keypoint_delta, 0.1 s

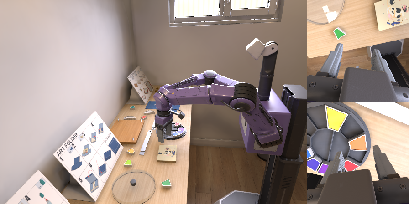R 58 737 1366, -1 100 0, -34 0 94, 60. L 25 584 886, 0 100 0, 57 0 82, 59. Base. Camera 816, -2 41 91, 100 6 0

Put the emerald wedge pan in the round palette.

R500488500500500500500500500 L498555457518500481481500517
